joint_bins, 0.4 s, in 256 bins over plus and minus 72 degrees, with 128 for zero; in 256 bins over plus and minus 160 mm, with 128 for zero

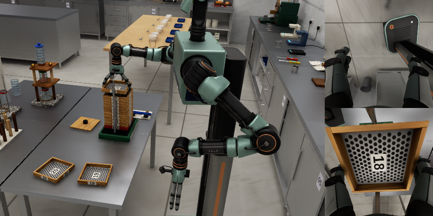R joints 5 60 99 61 -99 20, 428 -504 319, 1 -1 -100, 98 -21 1, 126, tips 0 -82 141, 12 82 141, -12 82 141. L joints -59 23 137 12 -77 92, 123 280 163, 0 0 -100, -27 -96 0, 126, tips 0 75 145, 12 -74 147, -12 -74 147. Torso joints 846. Base. Camera 289 1285 1085, -7 -89 -45, -100 6 4

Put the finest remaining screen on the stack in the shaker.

123 133 131 133 133 131 255 128 127 128 128 127 128 128 127 128 128 128 128 128 128 128 255 128 128 128 128 128 128 128 128 128 128 128 128 128
